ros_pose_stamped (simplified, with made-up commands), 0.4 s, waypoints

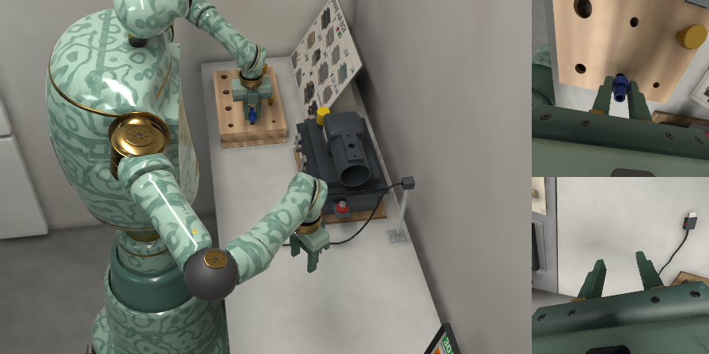R 387 -309 181, 1 -1 -100, -55 84 -1, 46. L 307 311 76, 0 0 -100, 100 6 0, 23. Base. Camera 245 -1229 1397, 4 70 -72, 100 -7 -1
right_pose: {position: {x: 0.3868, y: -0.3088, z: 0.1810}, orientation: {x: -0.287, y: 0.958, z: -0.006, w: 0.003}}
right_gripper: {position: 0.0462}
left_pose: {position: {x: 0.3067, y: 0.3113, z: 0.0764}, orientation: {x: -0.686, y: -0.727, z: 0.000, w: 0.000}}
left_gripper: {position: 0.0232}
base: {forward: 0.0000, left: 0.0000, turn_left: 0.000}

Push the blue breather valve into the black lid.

right_pose: {position: {x: 0.3870, y: -0.3089, z: 0.1809}, orientation: {x: -0.287, y: 0.958, z: -0.005, w: 0.004}}
left_pose: {position: {x: 0.3573, y: 0.2923, z: 0.1219}, orientation: {x: -0.687, y: -0.727, z: 0.000, w: 0.000}}
left_gripper: {position: 0.0000}
base: {forward: -0.0001, left: 0.0000, turn_left: 0.000}
